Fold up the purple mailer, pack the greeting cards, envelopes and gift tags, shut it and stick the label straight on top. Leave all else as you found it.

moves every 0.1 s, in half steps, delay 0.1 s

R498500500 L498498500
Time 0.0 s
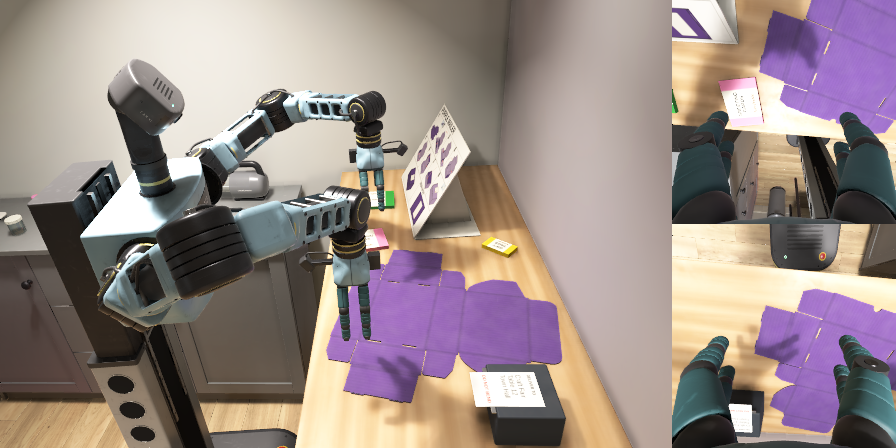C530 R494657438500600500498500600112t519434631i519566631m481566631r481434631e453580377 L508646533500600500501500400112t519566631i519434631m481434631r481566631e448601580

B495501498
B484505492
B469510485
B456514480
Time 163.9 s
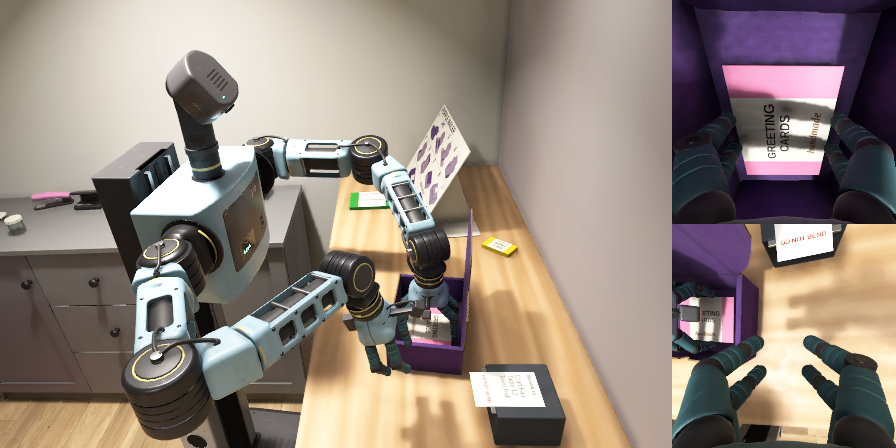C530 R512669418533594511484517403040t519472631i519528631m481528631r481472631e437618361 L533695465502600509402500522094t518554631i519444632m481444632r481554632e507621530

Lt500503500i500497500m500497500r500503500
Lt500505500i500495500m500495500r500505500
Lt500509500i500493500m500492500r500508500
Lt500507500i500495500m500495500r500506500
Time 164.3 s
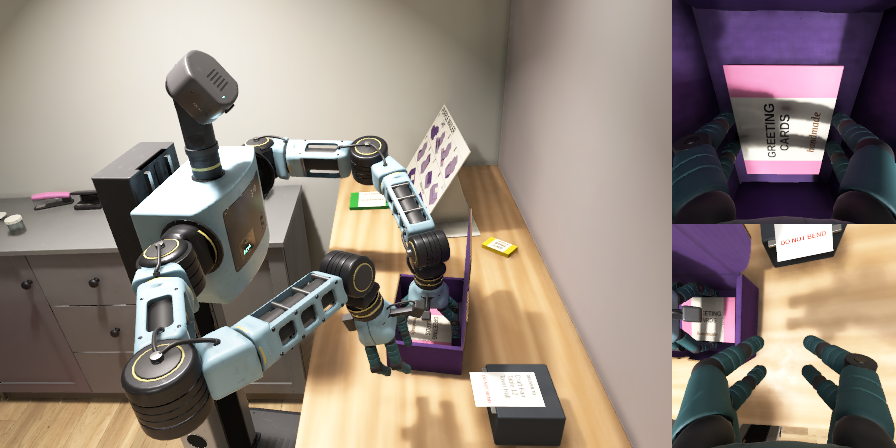C530 R512669418533594511484517403040t519472631i519528631m481528631r481472631e437618361 L533695465502600509402500522101t518558631i519441631m481441631r481558632e507621530

Lt500503500i500498500m500498500
hold
Lr500500499
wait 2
L496464502e500478500
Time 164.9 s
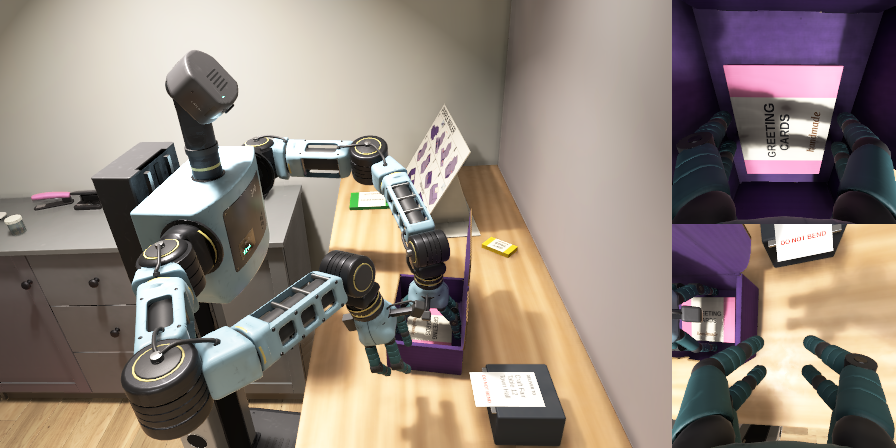C530 R512669418533594511484517403040t519472631i519528631m481528631r481472631e437618361 L533695465502600509402500522110t518563631i519437632m481437632r481563631e507621530

L496426504e500458506
L496390506
L494378516
L491392540500490500500
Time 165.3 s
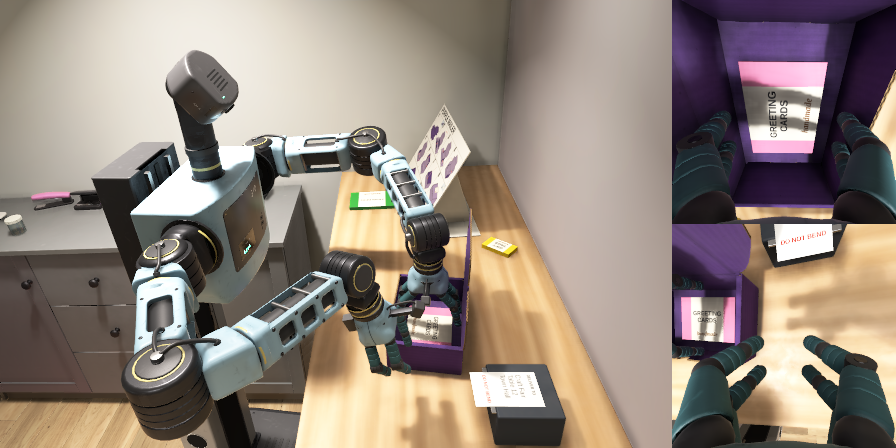C530 R512669418533594511484517403040t519472631i519528631m481528631r481472631e437618361 L533684465502600509402500522110t518563631i519437631m481437631r481563631e507616532

L488418572500478500500
L484450604500466502500
L483472630500460502500
L479488643500456502500
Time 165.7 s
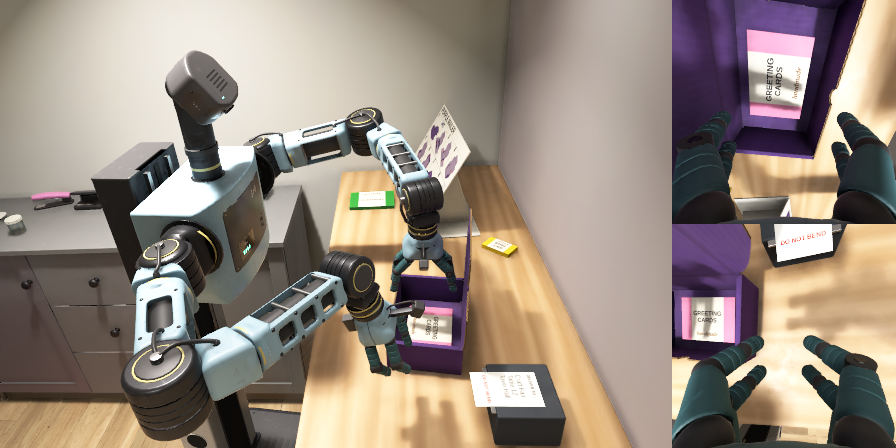C530 R512669418533594511484517403040t519472631i519528631m481528631r481472631e437618361 L531671477502600508400501509110t518563631i519437631m481437631r481563631e507608542

L477496647500454502500t500501500i500499500m500499500r500501500
L477500649502454502500e461496629
L477504649502454502500t500502500i500498500m500498500r500502500e451500625
L479504647502454502500t500501500i500499500
